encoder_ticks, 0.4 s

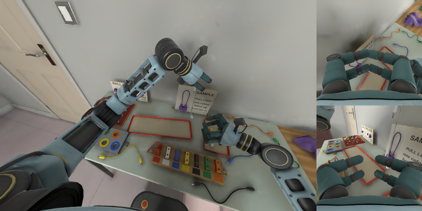R joints -11 43 -1 132 94 -43 44, 431 -106 141, 48 86 -18, 87 -49 0, 21, tips 19 -18 109, 19 19 109, -19 18 109, -19 -18 109. L joints 66 10 -43 98 52 -83 102, 552 -73 264, 50 -60 -63, -77 -63 -1, 0, tips 19 3 109, 19 -6 111, -19 -5 110, -19 6 110. Torso joints 591. Base. Camera 131 18 514, 69 16 -71, 22 -97 0
1924,2533,2038,3552,3113,1558,2547,21,19,-18,109,19,19,109,-19,18,109,-19,-18,109,2799,2162,1563,3159,2634,1108,3210,0,19,3,109,19,-6,111,-19,-5,110,-19,6,110,591,0,0,2048

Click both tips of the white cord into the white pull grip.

2041,2469,1940,3448,3139,1543,2477,21,19,-18,109,19,19,109,-19,18,109,-19,-18,109,2854,2185,1612,3183,2685,1045,3227,0,19,-11,96,19,16,89,-19,15,90,-19,-14,90,590,0,0,2048
